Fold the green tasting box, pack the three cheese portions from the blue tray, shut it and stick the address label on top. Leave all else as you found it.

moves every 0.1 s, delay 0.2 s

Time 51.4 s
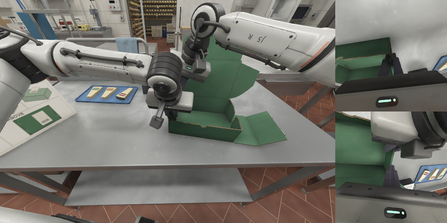C541 R507568347476594522405472514000e579520284 L506583335510588546402501519012e425519312 E513541

hold
hold
hold
hold
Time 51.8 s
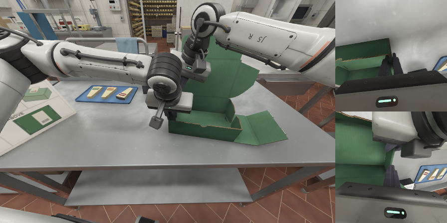C541 R507568347475594522405472514000e579520284 L505584335509589545402500519012e425519312 E513541

hold
L500502503
L500503504e501497499
hold
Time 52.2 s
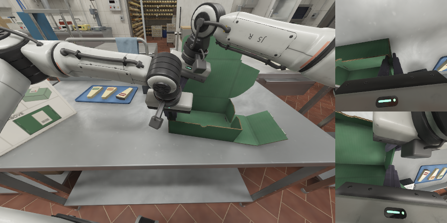C541 R507568347475594522405472514000e579520284 L505584335509589545402500519012e425519312 E513541

hold
hold
R502529500 L500505502500500500488
R502531500 L500507502
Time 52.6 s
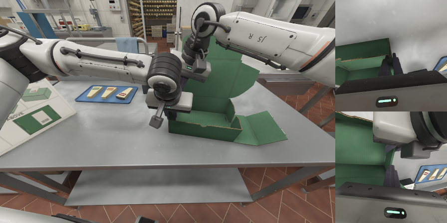C541 R507568347475594522405472514000e579520284 L505584335509589545402500519012e425518312 E513541

L500507502
hold
hold
hold
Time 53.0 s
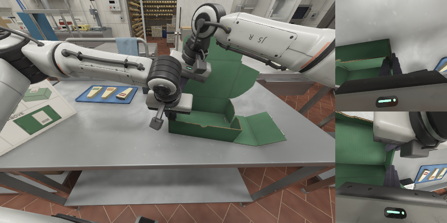C541 R508568348475594522405472514000e579520284 L506585335510589545402501520008e425519313 E513541

hold
L500502503499500500500
hold
hold
hold
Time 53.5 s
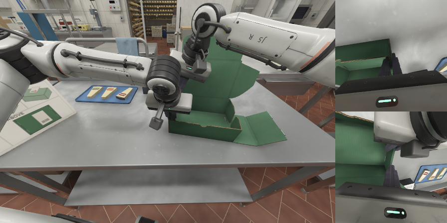C541 R508568348475594522405472514000e579520284 L506585335510589545402501520008e424519312 E513541

L500502503500500501510
L500502503500500500503
hold
hold
R502530500
